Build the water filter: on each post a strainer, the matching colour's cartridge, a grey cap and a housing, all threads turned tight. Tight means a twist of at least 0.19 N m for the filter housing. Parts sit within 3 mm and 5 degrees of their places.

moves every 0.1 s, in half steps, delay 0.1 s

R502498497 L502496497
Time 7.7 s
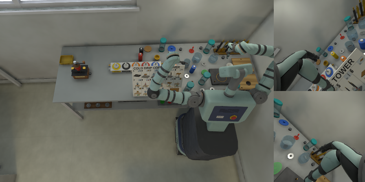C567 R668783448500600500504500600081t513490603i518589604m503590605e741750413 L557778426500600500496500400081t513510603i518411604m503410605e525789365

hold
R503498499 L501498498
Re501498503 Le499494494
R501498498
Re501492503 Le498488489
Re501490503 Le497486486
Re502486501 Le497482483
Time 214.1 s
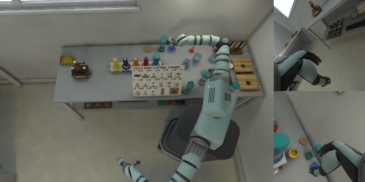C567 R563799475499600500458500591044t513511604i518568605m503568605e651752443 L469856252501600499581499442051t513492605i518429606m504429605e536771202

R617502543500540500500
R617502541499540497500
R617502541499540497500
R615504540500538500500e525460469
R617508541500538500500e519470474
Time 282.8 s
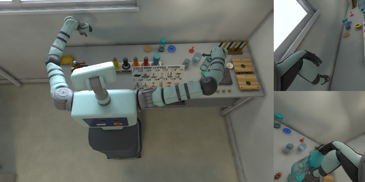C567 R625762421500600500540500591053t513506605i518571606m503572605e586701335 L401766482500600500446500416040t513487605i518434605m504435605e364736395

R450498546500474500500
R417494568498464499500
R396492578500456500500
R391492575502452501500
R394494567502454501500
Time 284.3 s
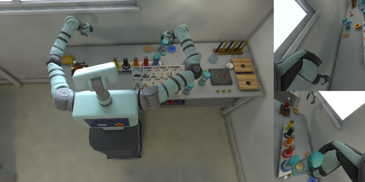C567 R549763458500600500434500575053t513506605i517571606m504572605e578725372 L403766482500600500446500416040t513487605i518434605m504435605e364736395

R388522491501458503500
R407534489500462500500
R437540490500470500500
R469538492499480502500
R490522493499490502500
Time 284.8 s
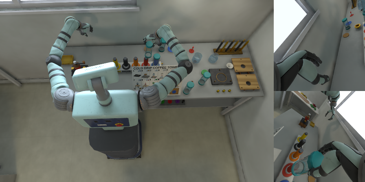C567 R518771457500600500409500542053t513506605i517571606m504572605e569734383 L403766482500600500446500416040t513487605i518434605m504435605e364736395

R498506496
hold
hold
hold
R499496497
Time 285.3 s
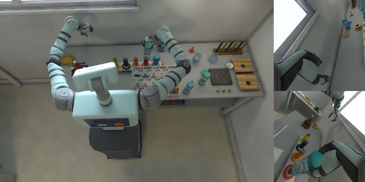C567 R516775457499600499407500538053t513506605i517571606m504572605e568736384 L403766481500600500446500416040t513487605i518434605m504435605e364736395

hold
R502496497
hold
hold
hold
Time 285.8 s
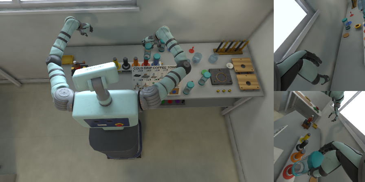C567 R517775457499600499407500538053t513506605i517571606m504572605e568736384 L403766481500600500446500416040t513487605i518434605m504435605e364736395

R495506497503500499500
R492522497504500498500
R495540497
R498554496e496526499
R498560496e493528503
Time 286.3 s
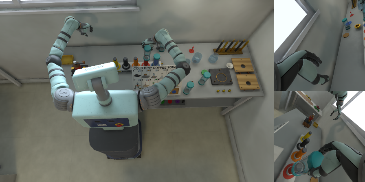C567 R516780457500600501407500538053t513506605i517571606m504572605e568739383 L403766481500600500446500416040t513487605i518434605m504435605e364736395

R499562497
R499560497
R499558497
R499550497
R499542497
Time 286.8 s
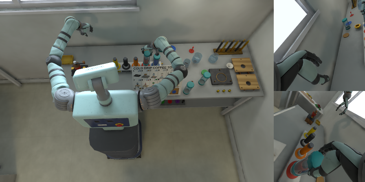C567 R516800457500600500407500538053t513506605i517571606m504572605e566747383 L403766482500600500446500416040t513487605i518434605m504435605e364736396

R498528496
R499516497
R499510497
R499510497
R499510497
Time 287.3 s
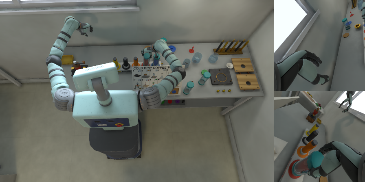C567 R516807457500600501407500538053t513506605i517571605m504572605e564752382 L403766482500600500446500416040t513487605i518434605m504435605e364736396

R499508497
R499504497
R505500496
hold
hold
R505500496500526500500
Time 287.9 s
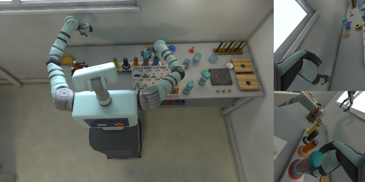C567 R515809457500600501407500538052t512508605i517573605m504574606e563753383 L402766481500600500446500416040t513487605i518434605m504435605e364736396

R503500495500554500500
R503500495498576499500
R503502495498592499500
R503502495500600500500
R502500497502600501500
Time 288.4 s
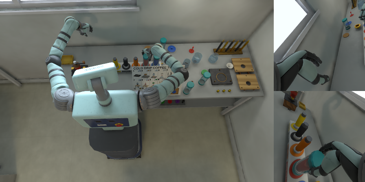C567 R515809457502600499440502580053t512509605i517574605m504575605e568750379 L402766481500600500446500416040t513487605i518434605m504435605e364736396

R502500497503602499500
R502500497501602498500
R503500499501602498500
R503500499501602498500
R504500498501602498500
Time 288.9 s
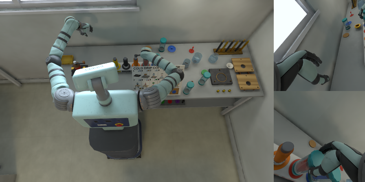C567 R514809457500600499532501595053t514508605i518573605m504574605e560757382 L402766482500600500446500416040t513487605i518434605m504435605e364736396

R504500498501598498500t499510499i500491500m499494499
R502500497501584498500t499504500i500497500m500498500
R502500497501564498500t500501500i500501500m500501500e439508524
R502500497501536498500t500499500i500502500m500502500
Ri499503500m500503500
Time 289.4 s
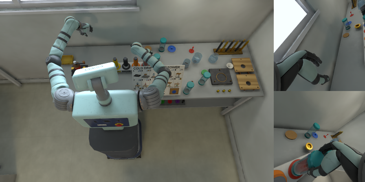C567 R515809458500600499591501541054t514506605i518573605m504574605e541764390 L402766482500600500446500416040t513487605i518434605m504435605e364736396

Rt500499500i499503500m500503500
Rt499495500i500505500m500505500
R499496497t499494500i500503500m500503500
R501496496498482503500t499495500
R502496494497456508500t499498500m499500500
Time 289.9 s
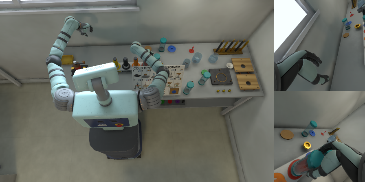C567 R515810458500600499593500536065t514502605i518579605m504579605e540764391 L403766481500600500446500416040t513487605i518434605m504435605e364736396

R503496495495432511500t499500500
R505496496493416510500
R504496498494408506500
R501496498498404503500
R499496497499404502500
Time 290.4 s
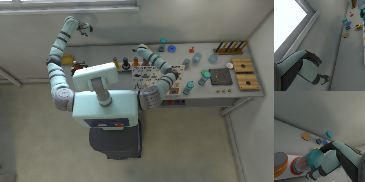C567 R515810457496600492551509586067t513500605i517579605m503579605e555761384 L403766481500600500446500416040t513487605i518434605m504435605e364736395

R499496497500404500500
R502496497501404503500
R502496497501406503500
R501496498502406501500
R501496498500406500500
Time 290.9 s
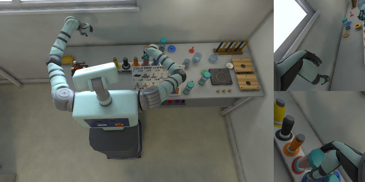C567 R515810457504600491463509592067t513500605i517580605m503579605e565755379 L403766481500600500446500416040t513487605i518434605m504435605e364736396

R503494499500406500500i501498500
R501496498499404502500
R499496497501404506500
R499496497503406509500
R501496498502418511500t500506500i500499500
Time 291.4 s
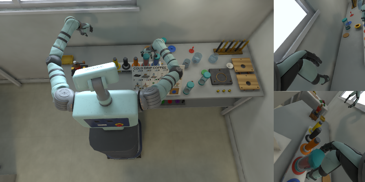C567 R516810457507600497404508527067t513500605i518579605m503579605e558755386 L403766482500600500446500416040t513487605i518434605m504435605e364736396

R501496498501434510500t500505500i500498500
R501496496500460507500i499495501m500498500
Rt500508501i499491501m500495500
Rt500514500i500487500m500493500
Ri500489500
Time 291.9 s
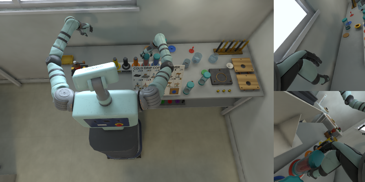C567 R516810457499600500403499477059t513505605i517576606m503577605e545754394 L403766482500600500446500416040t513487605i518434605m504435605e364736395

Rt501511499i500489500m500495500
R502496497499520497500i500489500m501495500
R502496497499546497500m501495499
R502498497500570500500
R503498495502588501500i499489499
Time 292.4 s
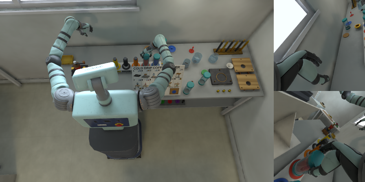C567 R515810457501600500400500494053t513509605i518574606m504575605e551755391 L402766482500600500446500416040t513487605i518434605m504435605e364736395

R503498495502596501500
R503498495500598500500
R502498497500598500500
R502498497502598501500i499488500m499494500
R502498497502598501500
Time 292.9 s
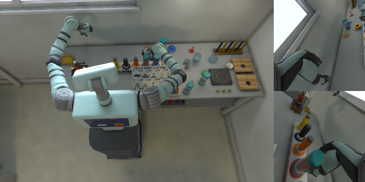C567 R515810457501600499432501573053t514509605i518575605m504575605e566755378 L402766481500600500446500416040t513487605i518434605m504435605e364736395

R501498496502598501500
R502498497503598499500
R502498497501598498500
R502496497501598498500
R501496498503598499500
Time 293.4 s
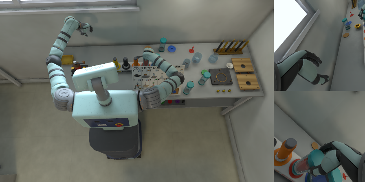C567 R515810457500600499518501598053t515509605i519575605m503574605e561762378 L402766482500600500446500416040t513487605i518434605m504435605e364736396

R501496498503598499500t497511499
R502496497501598498500t497510499i499491500m501497500
R502498497501584498500t499505500i499497500m500499500
R502496497501566498500t501501500i500501500m500501500
R502496497501540498500t501500500i500502500m500502500
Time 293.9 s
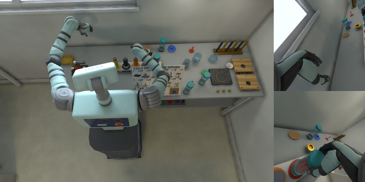C567 R515810458499600500588501548054t515507605i519573605m504573605e539772385 L402766482500600500446500416040t513487605i518434605m504435605e364736396

Rt501499500i500503500m500503500
R502496497500502500500t500499500i500503500m500503500
Rt500497500i500504500m500504500
R501498498500498500500i500502500
R501498498499480502500
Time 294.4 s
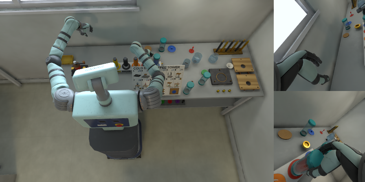C567 R515810457500600500595500531061t515504605i519577606m503577605e533773387 L403766481500600500446500416040t513487605i518434605m504435605e364736396

R502496497497458505500t499498500
R501496496496434507500t498498500i499500500e574474489
R502496497496416507500t498498500
R502496497497408505500
R502496497498406503500
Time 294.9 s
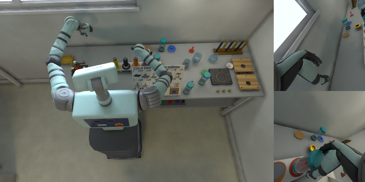C567 R515810457497600496570505571065t514501605i518578605m503579605e548769384 L402766481500600500446500416040t513487605i518434605m504435605e364736396

R502496497499406502500
R499494497501406503500
R499496497501406503500
R502496497501406503500
R502496497501406503500
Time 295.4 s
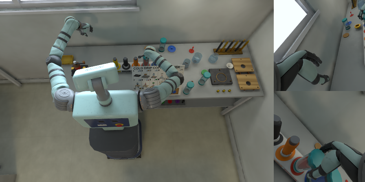C567 R515810457501600493496507600066t513500605i518579605m503579605e563761377 L403766481500600500446500416040t513487605i518434605m504435605e364736396

R501496498502406501500
R501496498500406500500
R500494500500406500500m500499500
R501494498501406503500i500498500
R499496497503406507500i500499500m500498500
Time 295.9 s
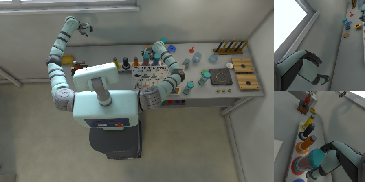C567 R516810457506600497414507551067t513500605i518580605m503579605e562757381 L403766482500600500446500416040t513487605i518434605m504435605e364736396

R499496497502418508500t499505500m501500500
R501496496500436507500i500499500
R501496496499462504500t500503500i500496500m500498500
Rt500508500i500491501m500495500
R499496497500498500500t501513500i500488501m500493500
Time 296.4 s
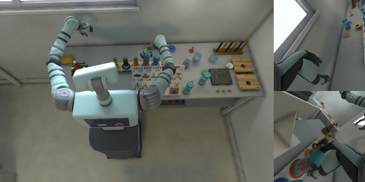C567 R516810457500600500401500487062t513504605i518578605m504579605e548755392 L403766482500600500446500416040t513487605i518434605m504435605e364736396

hold
Rt500511499i500489499m500493499
R502498497501502498500
R502498497501520498500
R502498497500546500500i499490500
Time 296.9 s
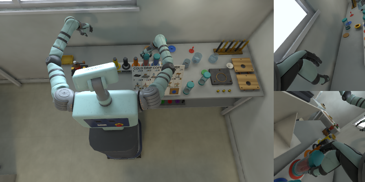C567 R516810457500600500401500486053t513509605i518574605m503575605e548755392 L402766481500600500446500416040t513487605i518434605m504435605e364736395

R502498497500570500500t501511499
R505498496500588500500
R505498496500596500500
R502498497502596501500
R502498497502596501500
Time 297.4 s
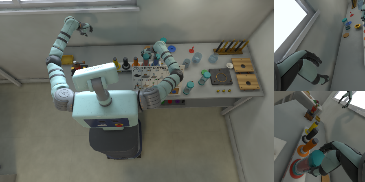C567 R515810457501600499414501551053t513510605i518575605m504576605e563758380 L402766481500600500446500416040t513487605i518434605m504435605e364736395

R502498497502596501500e510510481
R502498497502596501500
R502498497502598501500
R502498497501598498500
R502498497501598498500
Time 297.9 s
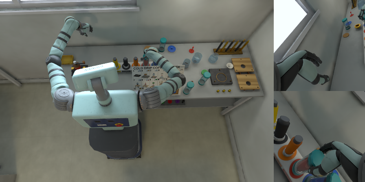C567 R515810457499600499488501599053t515510605i518575605m504575605e564762375 L402766482500600500446500416040t513487605i518434605m504435605e364736396

R503498499501598498500t497510499i499488500m500494500
R503498499501596498500
R504498498501596498500
R502498497501596498500t496511499i499492500m500497500
R502496497501584498500t499505500i499497500m500499500
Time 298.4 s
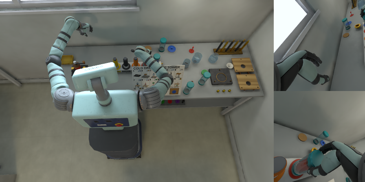C567 R515810457499600499572501569053t515507605i519573606m504573605e545773382 L402766482500600500446500416040t513487605i518434605m504435605e364736396

R503498495501566498500t501501500i500501500m500501500e422508521
R502498494501540498500t501500500i500502500m500502500
Rt500499500i500503500m500503500
Rt500498500i500503500m500503500
Rt500496500i500504500m500504500
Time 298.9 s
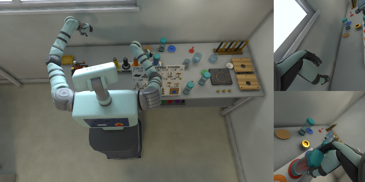C567 R515810457500600500597500526057t515506605i519575606m504575605e528776385 L402766481500600500446500416040t513487605i518434605m504435605e364736395

Ri500502500
Rt499496500
R501496498i499500500
R503496499500502500500t498498500
R501496498
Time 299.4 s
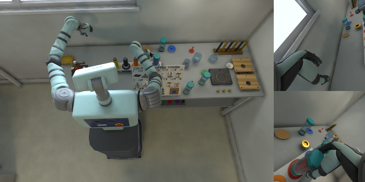C567 R515811457500600500597500526065t515501605i519578606m504579605e528776386 L403766482500600500446500416040t513487605i518434605m504435605e364736396

hold
hold
R501496498501474503500
R501496498499448504500
R503498495498428503500
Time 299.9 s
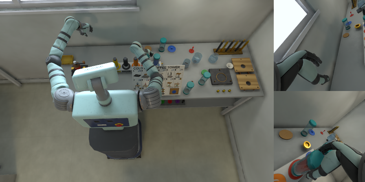C567 R515810458499600500593501538066t513500605i518578606m504579605e530776385 L402766482500600500446500416040t513487605i518434605m504435605e364736396

R503496495498412503500e599468481
R502496494498404503500
R501498496499402502500
R499496497499402502500
R502496497499404502500
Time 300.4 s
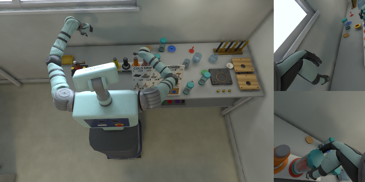C567 R515811457500600497532503595066t513500605i518578606m504579605e554768379 L403766481500600500446500416040t513487605i518434605m504435605e364736396

R502496497501404503500
R502496497501402503500
R501496498501402503500
R503494499501404503500
R503494499500404500500i499499500
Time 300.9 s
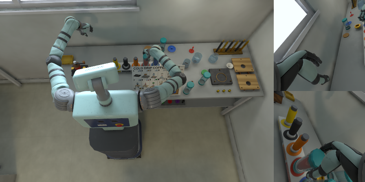C567 R516811457502600497443504582067t513500605i518579606m504579605e565759376 L403766481500600500446500416040t513487605i518434605m504435605e364736396

R500496500500404500500
R498496499501404503500
R499494497501406506500t499501500i501500500
R499494497501420506500t499507500
R499496497501440503500t499500500i500499500
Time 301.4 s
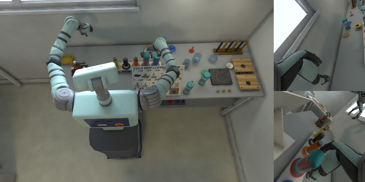C567 R516811457502600499401502514067t513500605i517580605m504579605e555757387 L403766482500600500446500416040t513487605i518434605m504435605e364736395

R499496497500466500500t500505500i500495500m500497500
R499496497500490500500t501510500i500491501m500494500
Rt501514500i500489501m500493500
R501496496m500495500
Rt500511499i499488500m500492500
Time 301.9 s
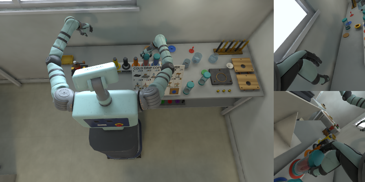C567 R516810457500600500401500485054t513509605i518575606m504576605e547755392 L402766481500600500446500416040t513487605i518434605m504435605e364736395

Rm500493499
R502496497500504500500i500489499
R502496497500524500500
R502496497501550498500
R505496496501574498500t501512499i499491500
R505496496500590500500
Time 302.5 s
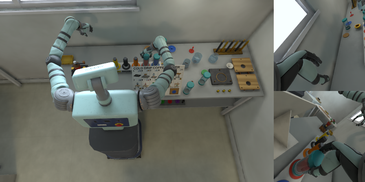C567 R515811457500600500400500504053t513509605i518574605m504575605e553757388 L402766482500600500446500416040t513487605i518434605m504435605e364736395

R502498497502598501500
R502498497502600501500
R502498497502598501500
R502498497502596501500e509512482
R502498497502596501500
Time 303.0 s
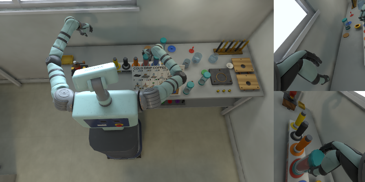C567 R515811457501600499441501581053t514510605i518575605m504575605e566757376 L402766481500600500446500416040t513487605i518434605m504435605e364736396

R501498498502598501500
R501496498503600499500
R503496499501598498500
R503498499501596498500t497511499i499489500
R503496499501598498500
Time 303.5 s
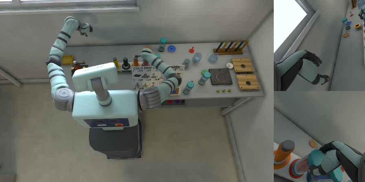C567 R515811457499600499530501595053t515509605i518574606m504574605e558767378 L402766481500600500446500416040t513487605i518434605m504435605e364736396

R503496499501598498500
R504496498501594498500t498510499i499494500m500497500
R502496497499580497500t500504500i500499500m500499500
R502496497499560497500t501501500i500501500m500501500e429502521
R503496495501532498500t501500500i500502500m500502500
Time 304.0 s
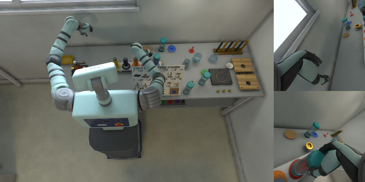C567 R515811458499600500593501538054t514506605i518573606m504573605e532776385 L402766482500600500446500416040t513487605i518434605m504435605e364736396

R503496495501510498500t501499500i500503500m500503500
Rt501498500i500503500m500503500
Rt501497500i500503500m500504500
R501498498t500497500i500501500
Rt500498500
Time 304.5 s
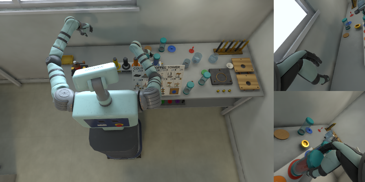C567 R515811457500600500597500524061t515504605i518577606m504577605e527776386 L403766481500600500446500416040t513487605i518434605m504435605e364736396

R501496498500486500500t499498500i500501500
R502496497501462503500t498498500
R501496496499438504500i499501500
R502496497497418505500
R503496495498406503500
